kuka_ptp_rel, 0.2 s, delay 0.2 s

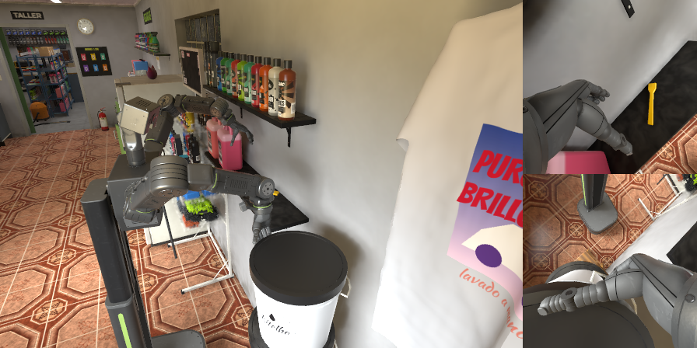R joints -24 136 13 104 -60 67 101, 455 -398 90, 17 -68 -71, -17 69 -70, 55, tips 69 -23 79, 18 44 104, 4 46 106, -10 46 102, -23 57 92. L joints -24 135 47 107 105 -64 51, 504 210 240, 0 0 -100, -100 0 0, 81, tips 13 10 103, 18 -89 104, 3 -89 105, -11 -90 102, -24 -88 86. Torso joints 929. Camera 239 -1158 714, 23 88 -42, 97 -26 0

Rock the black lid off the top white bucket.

R: PTP_REL {A1 0.09, A2 -0.06, A3 -0.06, A4 0.06, A5 -0.04, A6 0.00, A7 -0.01}
R: SET_middle({middle_x -1.0, middle_y 0.2, middle_z -0.9})
L: PTP_REL {A1 0.05, A2 0.02, A3 0.02, A4 0.06, A5 0.01, A6 -0.02, A7 0.06}
